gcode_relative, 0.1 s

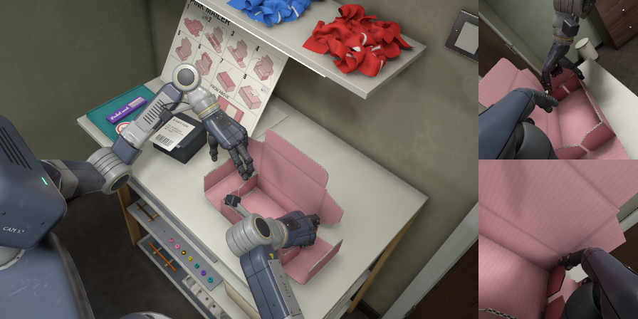R 514 -140 62, 19 -3 -98, 97 -15 19, 96, tips 16 -11 122, 23 106 124, 6 108 125, -10 40 66, -22 39 60. L 524 83 127, 1 -26 -97, -2 97 -26, 96, tips 16 11 123, 22 -106 124, 6 -103 125, -10 -40 66, -22 -39 60. Base. Camera 47 -382 925, 48 44 -76, 71 -70 4

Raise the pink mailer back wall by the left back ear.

T1 G91 G1 X0.0 Y0.0 Z0.0 A0.0 B0.0 C0.0 S88.4
T1 M100 (thumb) -1.7 -0.2 -0.2
